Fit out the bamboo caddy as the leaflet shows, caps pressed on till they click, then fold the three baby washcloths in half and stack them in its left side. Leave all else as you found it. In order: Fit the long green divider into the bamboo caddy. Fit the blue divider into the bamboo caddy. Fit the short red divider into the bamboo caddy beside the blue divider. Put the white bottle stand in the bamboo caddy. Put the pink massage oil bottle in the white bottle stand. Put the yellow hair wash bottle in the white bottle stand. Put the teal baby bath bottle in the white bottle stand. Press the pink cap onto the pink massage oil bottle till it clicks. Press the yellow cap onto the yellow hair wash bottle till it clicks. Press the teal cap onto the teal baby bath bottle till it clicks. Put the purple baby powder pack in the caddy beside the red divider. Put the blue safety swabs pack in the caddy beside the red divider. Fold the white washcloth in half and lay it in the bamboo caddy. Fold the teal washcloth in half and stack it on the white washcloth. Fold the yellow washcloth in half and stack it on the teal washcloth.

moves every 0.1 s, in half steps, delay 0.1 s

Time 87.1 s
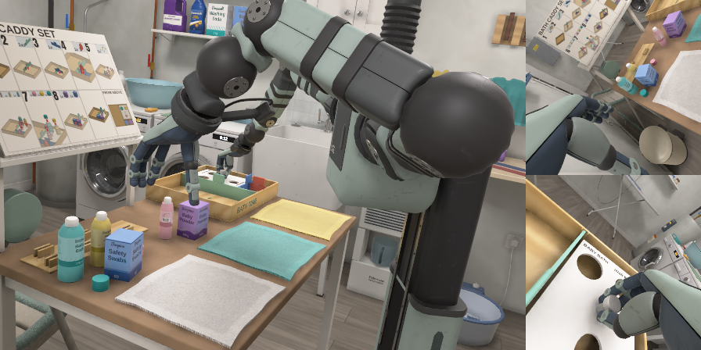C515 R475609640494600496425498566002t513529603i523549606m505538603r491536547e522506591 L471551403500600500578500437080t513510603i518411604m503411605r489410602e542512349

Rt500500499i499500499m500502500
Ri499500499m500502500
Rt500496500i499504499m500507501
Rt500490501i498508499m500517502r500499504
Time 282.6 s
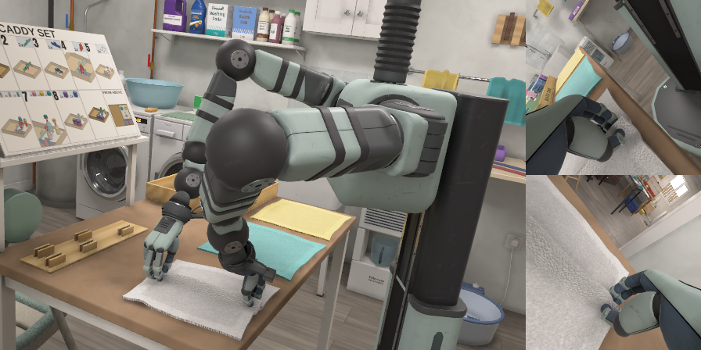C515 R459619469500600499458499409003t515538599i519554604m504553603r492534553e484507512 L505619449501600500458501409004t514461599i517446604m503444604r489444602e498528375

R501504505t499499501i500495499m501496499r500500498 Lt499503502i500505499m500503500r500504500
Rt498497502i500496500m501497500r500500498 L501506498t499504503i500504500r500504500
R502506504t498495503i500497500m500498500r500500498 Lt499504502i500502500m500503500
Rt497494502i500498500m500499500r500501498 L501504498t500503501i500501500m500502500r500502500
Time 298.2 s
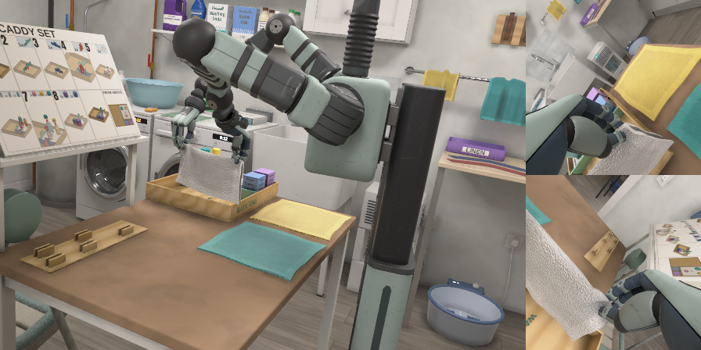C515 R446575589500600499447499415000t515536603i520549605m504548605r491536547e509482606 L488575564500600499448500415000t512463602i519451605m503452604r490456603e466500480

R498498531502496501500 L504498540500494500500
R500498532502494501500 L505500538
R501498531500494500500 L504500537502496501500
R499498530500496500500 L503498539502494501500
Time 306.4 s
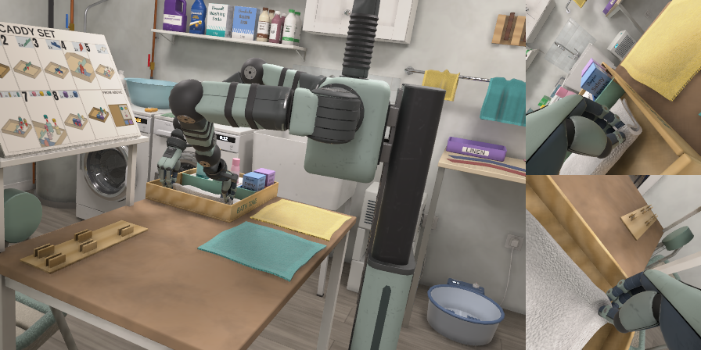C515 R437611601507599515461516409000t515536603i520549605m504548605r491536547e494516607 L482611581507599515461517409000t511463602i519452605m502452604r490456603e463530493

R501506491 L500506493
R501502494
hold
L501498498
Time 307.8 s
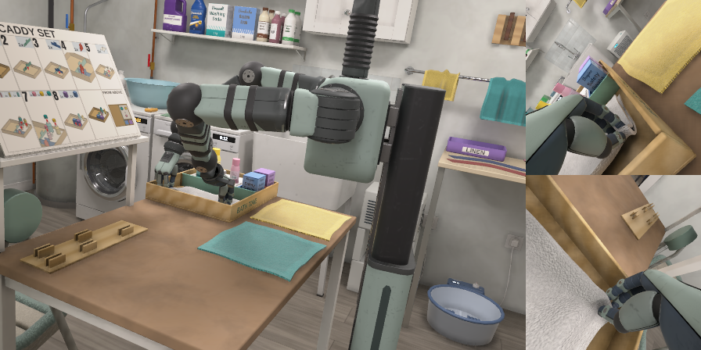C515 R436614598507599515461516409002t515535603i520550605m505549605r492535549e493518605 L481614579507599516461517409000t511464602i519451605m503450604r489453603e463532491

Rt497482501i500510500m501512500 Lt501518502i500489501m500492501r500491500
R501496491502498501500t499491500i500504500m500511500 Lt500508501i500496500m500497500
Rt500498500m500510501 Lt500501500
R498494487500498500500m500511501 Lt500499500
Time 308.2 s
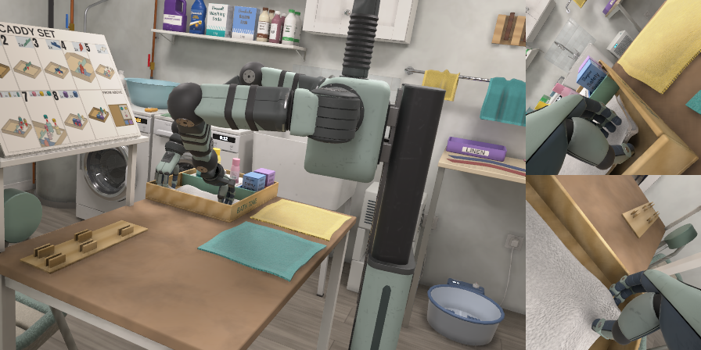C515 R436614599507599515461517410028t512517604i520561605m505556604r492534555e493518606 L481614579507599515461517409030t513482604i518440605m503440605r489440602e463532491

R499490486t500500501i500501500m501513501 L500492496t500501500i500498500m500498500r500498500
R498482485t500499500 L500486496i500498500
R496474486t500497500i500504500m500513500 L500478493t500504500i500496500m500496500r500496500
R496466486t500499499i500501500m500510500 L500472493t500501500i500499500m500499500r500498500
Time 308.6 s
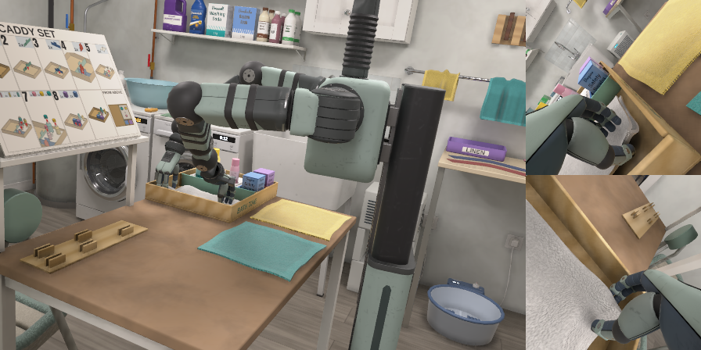C515 R436613599507599515461517409031t513517605i520561605m506562605r492534555e493517605 L481612579507599515461517409031t513482605i518439605m503439605r489439602e463531491

R500464488t500496500i500504500m500511500 L500468493t500504500i500496500m500496500r500496500
R501462491t500498500i500502500m500508500 L500464496t500501500i500499500m500499500r500499500
R500462496t500495500i500505500m500509499 L501464498t500505500i500496500m500496500r500496500
R504464498t500496500i500504500m499500500 L501466498i500496500m500496500r500496500
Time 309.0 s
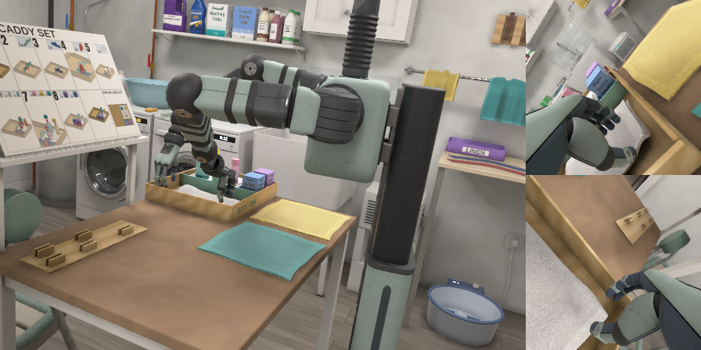C515 R435606597506599515462516409042t512514604i520565605m506573605r492534555e494512605 L481606578507598516461517409037t512486605i518436605m503435605r489435602e463526489

R504476498m500495500 L503478499t500504500
Rm500493501
L501498498
hold
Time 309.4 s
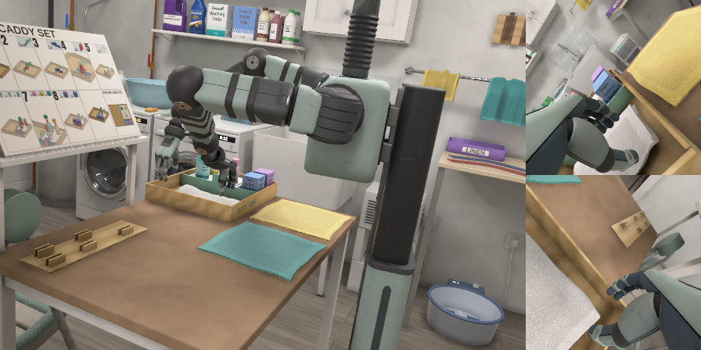C515 R435601597507599515462517409047t512511604i520568605m505571605r492534555e494508604 L481601578507599516461517409045t512489605i518432605m503432605r489431602e463523488

hold
R503498499
hold
R503498502
hold
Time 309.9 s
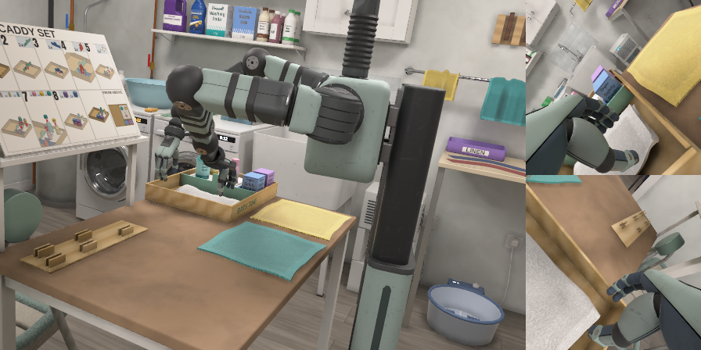C515 R435601597507599515462517409046t512510605i520568605m505569605r492534555e494508604 L481601578507599516461517409045t512490605i518432605m503431605r489431602e462523488

hold
hold
B498501500
B491506500
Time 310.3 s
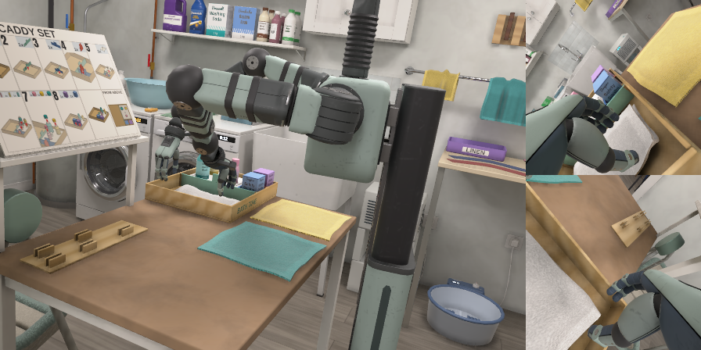C515 R435601597507599515462517409046t512510605i520568605m505569605r492534555e495508605 L481601578507599516461517409045t512490605i518432605m503431605r489431602e462523488

B482512499
L507496492 B473519499
B465525499
B458529499
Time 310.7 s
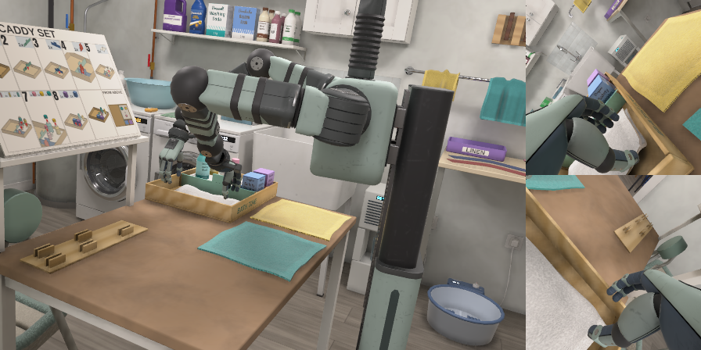C515 R441602592507599515461516409046t512510605i520568605m505569605r492534555e500508598 L486601572508599515461517409045t512490605i518432605m503431605r489431602e468523482

B452533499
B448535499
B446537499
R502498497 B446537499
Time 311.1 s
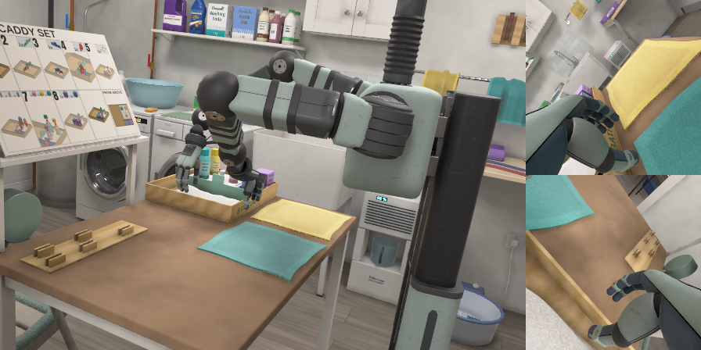C515 R458601573507599515461517409046t512510605i520568605m505569605r492534555e517508580 L503601553507599516461517410045t512490605i518432605m503431605r489431602e484523464

B447537498
B450535498
B455531499
B461527499
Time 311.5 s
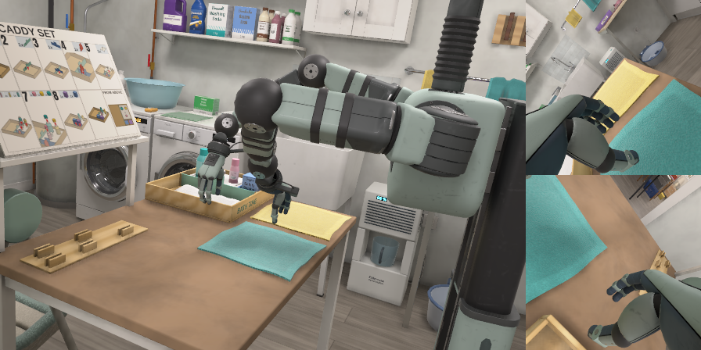C515 R476601552507599515461517410046t512510605i520568605m505569605r492534555e536508559 L522601532507598516460517410045t512490605i518432605m503431605r489431602e502523443

B468522499
B477516499
B486510500
hold
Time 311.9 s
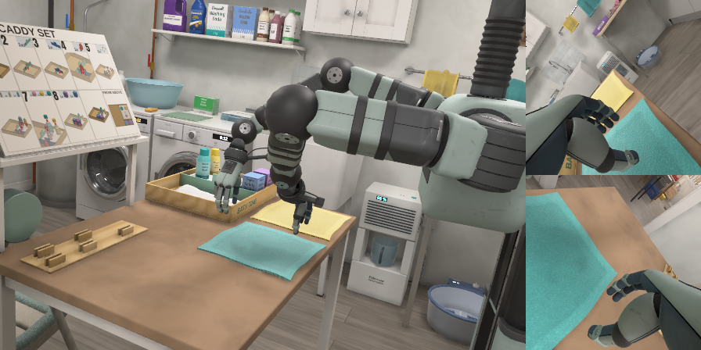C515 R488601539507599515461517410046t512510605i520568605m505569605r492534555e547509546 L533601519507598516460517410045t512490605i518432605m503431605r489431602e514523430

hold
hold
hold
hold
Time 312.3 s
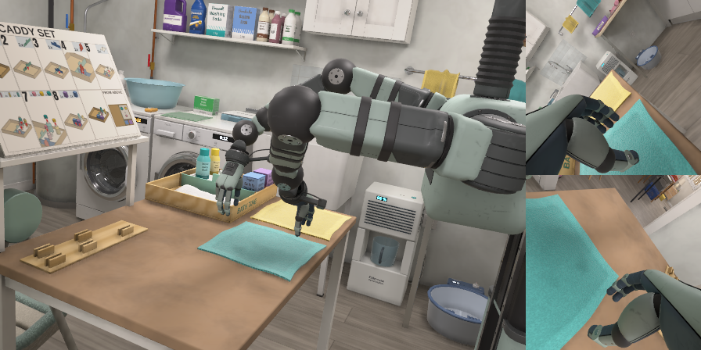C515 R488602538507599515461517410046t512510605i520568605m505569605r492534555e548509545 L534602518508599515460517410045t512490605i518432605m503431605r489431602e515523429

hold
hold
hold
hold
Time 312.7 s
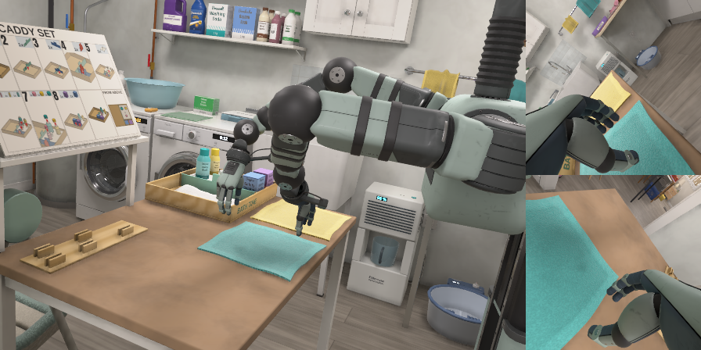C515 R489601538507599515461517410046t512510605i520568605m505569605r492534555e548508545 L534601518507598516460517410045t512490605i518432605m503431605r489431602e515523429

hold
R504502498499500502500t500499500i500501500 L504504498499500502500t500501500i500499500m500499500r500499500
R505508496496502502500t500498500i500502500m500501500 L503508495496502502500
R505514496494502503500 L503514495494502503500t500502500i500498500m500499500r500498500
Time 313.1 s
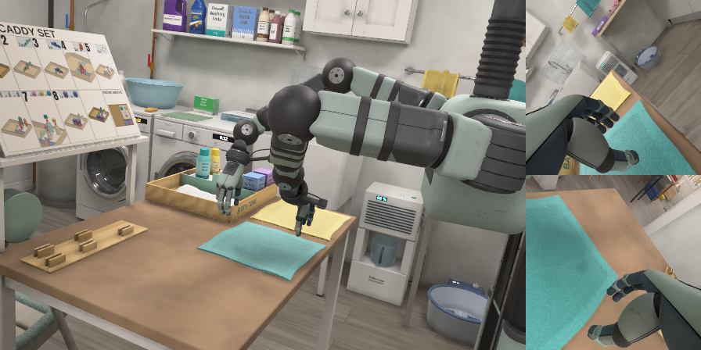C515 R489602538506599515461516410046t512510604i520569605m505569605r492534555e548509545 L534602518507599515460517410046t512490605i518432605m503431605r489431602e515523429

R502518497494502503500 L502518497492502505500m500499500
R502522497492502505500t500498500i500501500m500502500 L505522496491502504500t500502500i500498500m500498500r500498500
R503524495490504506500i500501500 L503524495490502506500
R503524495490504506500t500497500i500502500m500503500 L503526495490502506500t500502500i500498500m500497500r500498500
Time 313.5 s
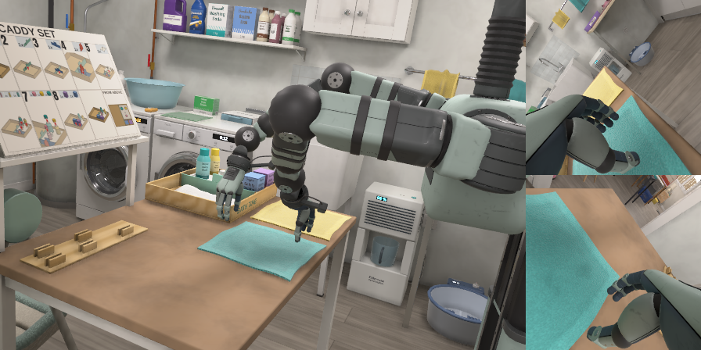C515 R489606537504599509459510410049t512509604i520570605m505570605r492534555e548512547 L535606517505599509458511410049t512492605i518430605m503430605r489429602e515523432

R503524495491504504500t500499500m500501500 L503526495491504507500m500499500
R505524496492502505500t500498500i500502500m500502500 L506524494492504505500t500502500i500498500m500498500r500498500
R505522496492502505500i500502500 L503522495492502505500
R503520495 L503520495
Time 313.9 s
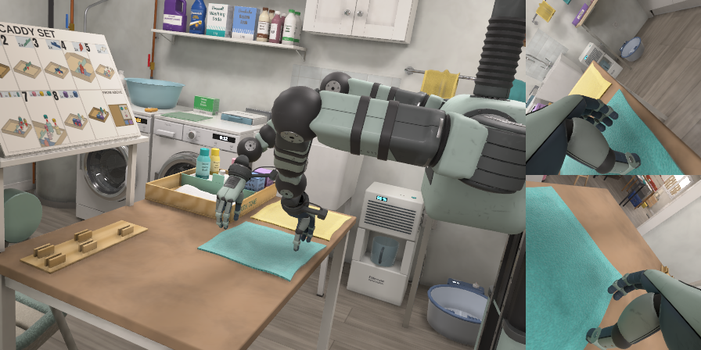C515 R489612537501600502456503410053t512507605i520572605m505572605r492534555e549518550 L535612516501600502456503410053t512493605i518428605m503428605r489427602e517524437

R502518497 L502518497
R502516497 L501516498500500500500
R502512497 L501514498
R502510497 L502510497
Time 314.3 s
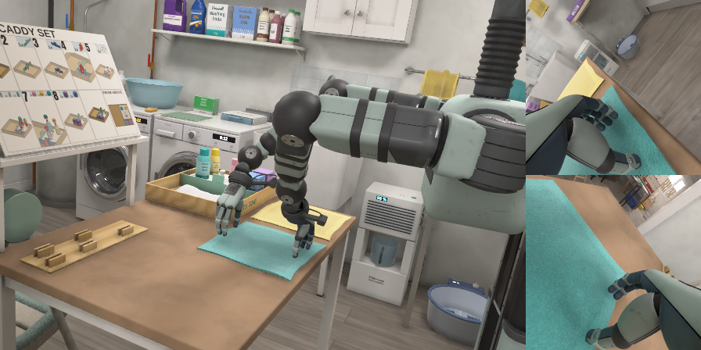C515 R489616536500600500455500410055t512506605i520574605m505573605r492534555e549522551 L535616516500600500455500410055t512494605i518427605m503427605r489426602e517526439

R502506497 L502506497
L501502498
L501500498
hold
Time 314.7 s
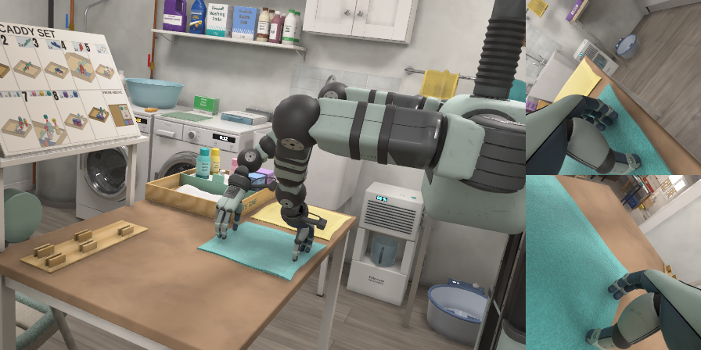C515 R489618536500600500455500411055t512506605i520574605m505573605r492534555e548524551 L535618516500600500455500410055t512494605i518427605m503427605r489426602e517527439

hold
hold
hold
R502498497
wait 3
R502500497 L501500498
R502502497 L501502498
R502504497 L501504498
R503504499 L501504498t500501500
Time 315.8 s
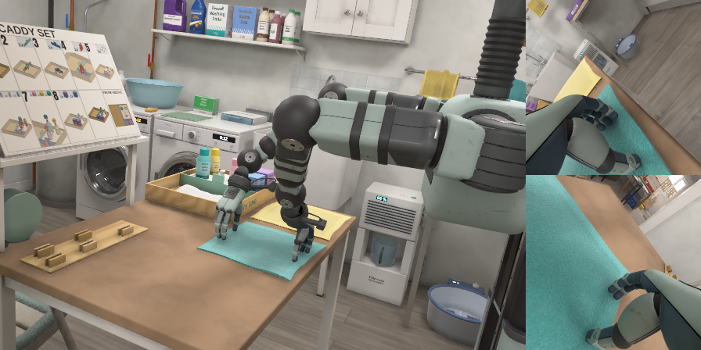C515 R489618536500600500455500411055t512506605i520574605m505573605r492534555e548524551 L535618516500600500455500410055t512494605i518427605m503427605r489426602e517527439

R503506499 L501504498i499499500m500499500
R501506498
L501504498
R503504499 L501506498
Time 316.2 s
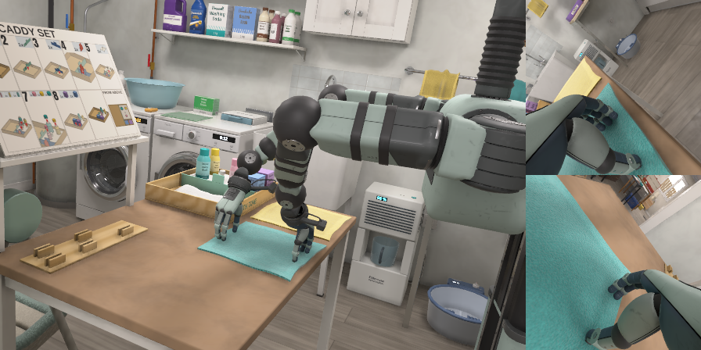C515 R489619536500600500455500410055t512505604i520573605m506573605r492534555e548526551 L535618516500600500456500410055t512495605i517427605m503427605r489426602e517527439

R503506499t500503500i500498500m500499500 Lt500498500i500502500m500501500r500503500
Rt501509500i500495500m500496500r500500499 Lt501490500i500506500m500502500r500506500
R503504499t501515499i499492500m500493499r500500497 Lt501483499i500509500m500504500
Rt501516499i499492500m500492499 Lt501482499i500510500m500505500r500504500
Rt501520496i499488499m499488498 Lt501478496i500514498m500508499r500504500
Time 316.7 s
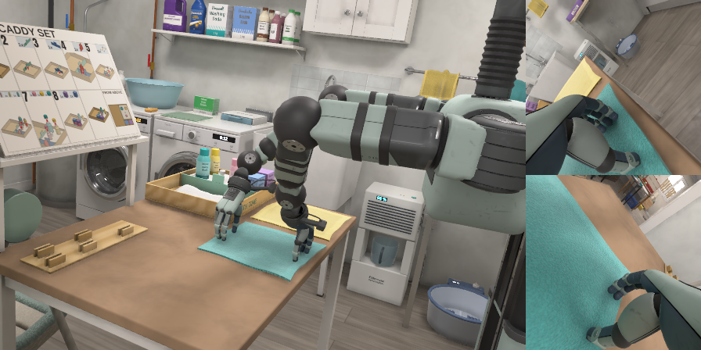C515 R489619535499600500455500410049t513510605i520571605m506572605r492534554e548526551 L535618516500600501456500410049t513490605i517429605m504428605r489431602e517528439

Rt501513498m499491499r500500498 Lt501486498i500511499m500509500r500506500
Rt500507499i500492500m500495500 Lt501493498i500507499m500507499r500504500
R504504500t500496501i500498500m500501501r500500501 Lt500505500i500499500m500502500r501500500
Rt499488502i500502501m500505502r500500503 Lt499513502i500495501m500499501r500496500
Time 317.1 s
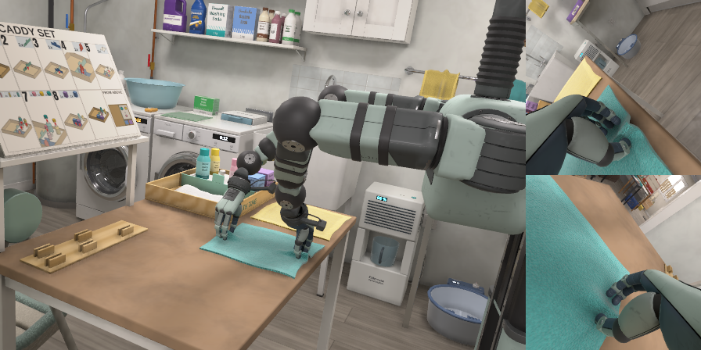C515 R489619535499600500456500410026t514525603i519565605m505562604r492534552e548526551 L535618516500600501455501410025t513474603i517439605m504434605r489437602e517528439

Rt499486502i500503500m500506501r500500504 Lt499514502i500493501m500498501r500495500
Rt499487501m500506501 Lt500513502i500493501
Rt499489500i501503500m500506501 Lt500511501i500493501
Rt499490500m500506501 Lt500510500i501493500
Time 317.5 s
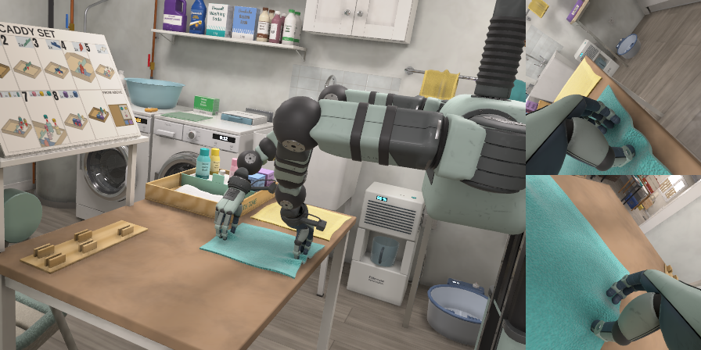C515 R489619535499600500455500411037t513516604i519566605m505565604r492534555e548526551 L535618516500600501456501410037t512484604i517436605m504433605r489432602e517528439

Rt500491500 Lt500510500
Rm500506501 Li501494500m500498501
Lt500507500
Rt500501500i501500500m500502501 Lt500498500i500501500m499500500r500503500
